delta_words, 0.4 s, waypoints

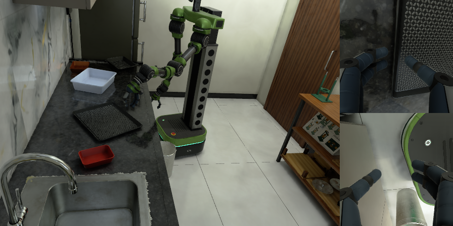R -17 1283 2315, 0 100 0, 99 0 14, 50, tips 0 -34 145, 12 33 147, -12 33 146. L -169 775 1395, -17 97 -16, -75 -23 -62, 27, tips 0 23 145, 12 -22 147, -12 -22 147. Base. Camera 1709, 6 50 86, 99 -11 0

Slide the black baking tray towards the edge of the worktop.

R right 0 open 1t500500500i500500500m500500500 L left 14 down 49 away 1 tipaway 1 ccw 1 tipleft 2t500500500i500500500m500500500 B500500500
